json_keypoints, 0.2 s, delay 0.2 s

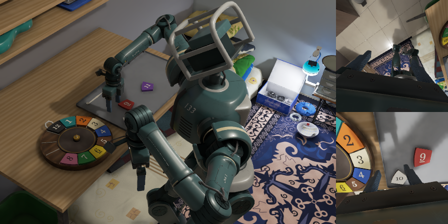R 320 -406 87, 0 0 -100, -61 -79 0, 64. L 329 259 387, 0 0 -100, 0 -100 0, 110. Base. Camera 495 1154 1412, -20 -73 -65, -98 21 6
{"right": {"points": [319.2, -405.6, 207.4, 345.2, -372.3, 87.5, 294.2, -438.7, 87.3]}, "left": {"points": [329.0, 259.3, 507.1, 329.0, 194.3, 387.2, 329.0, 324.3, 387.1]}, "base": [0.0, 0.0, 0.000]}

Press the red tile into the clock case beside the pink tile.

{"right": {"points": [255.8, -480.8, 194.7, 285.0, -450.9, 74.6, 226.9, -511.1, 74.7]}, "left": {"points": [329.1, 259.4, 507.0, 329.1, 194.4, 387.1, 329.1, 324.4, 387.0]}}
